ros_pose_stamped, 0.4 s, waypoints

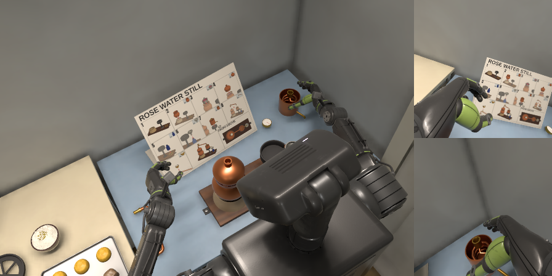R 611 -481 111, 73 41 -55, 57 -81 15, 96, tips 15 -12 123, 21 106 124, 4 106 125, -13 107 121, -28 104 102. L 494 100 230, 36 -73 -58, -90 -43 -1, 34, tips 15 -22 124, 24 -71 126, 6 -71 125, -10 -40 66, -21 -39 60. Base. Camera -158 243 1274, 54 -23 -81, -49 -87 -9
right_pose: {position: {x: 0.6115, y: -0.4808, z: 0.1111}, orientation: {x: -0.829, y: -0.300, z: -0.466, w: 0.077}}
right_gripper: {position: 0.0960}
right_thumb: {thumb_x: 0.0154, thumb_y: -0.0124, thumb_z: 0.1229}
right_index: {index_x: 0.0208, index_y: 0.1055, index_z: 0.1243}
right_middle: {middle_x: 0.0038, middle_y: 0.1065, middle_z: 0.1250}
right_ring: {ring_x: -0.0128, ring_y: 0.1065, ring_z: 0.1214}
right_little: {little_x: -0.0280, little_y: 0.1043, little_z: 0.1023}
left_pose: {position: {x: 0.4939, y: 0.1004, z: 0.2304}, orientation: {x: 0.751, y: -0.476, z: 0.390, w: 0.238}}
left_gripper: {position: 0.0336}
left_thumb: {thumb_x: 0.0151, thumb_y: -0.0224, thumb_z: 0.1243}
left_index: {index_x: 0.0239, index_y: -0.0709, index_z: 0.1257}
left_middle: {middle_x: 0.0063, middle_y: -0.0710, middle_z: 0.1251}
left_ring: {ring_x: -0.0097, ring_y: -0.0402, ring_z: 0.0658}
left_little: {little_x: -0.0211, little_y: -0.0394, little_z: 0.0597}
base: {forward: 0.0000, left: 0.0000, turn_left: 0.000}

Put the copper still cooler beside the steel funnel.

right_pose: {position: {x: 0.6254, y: -0.4887, z: 0.1031}, orientation: {x: -0.832, y: -0.277, z: -0.475, w: 0.072}}
right_thumb: {thumb_x: 0.0154, thumb_y: -0.0125, thumb_z: 0.1234}
right_index: {index_x: 0.0207, index_y: 0.1056, index_z: 0.1243}
right_middle: {middle_x: 0.0044, middle_y: 0.1065, middle_z: 0.1250}
right_ring: {ring_x: -0.0129, ring_y: 0.1067, ring_z: 0.1213}
right_little: {little_x: -0.0277, little_y: 0.1045, little_z: 0.1023}
left_pose: {position: {x: 0.4938, y: 0.1005, z: 0.2307}, orientation: {x: 0.751, y: -0.476, z: 0.390, w: 0.238}}
left_gripper: {position: 0.0341}
left_thumb: {thumb_x: 0.0153, thumb_y: -0.0218, thumb_z: 0.1244}
left_index: {index_x: 0.0239, index_y: -0.0710, index_z: 0.1257}
left_middle: {middle_x: 0.0063, middle_y: -0.0711, middle_z: 0.1250}
left_ring: {ring_x: -0.0098, ring_y: -0.0404, ring_z: 0.0658}
left_little: {little_x: -0.0207, little_y: -0.0393, little_z: 0.0591}
base: {forward: -0.0004, left: -0.0004, turn_left: 0.000}
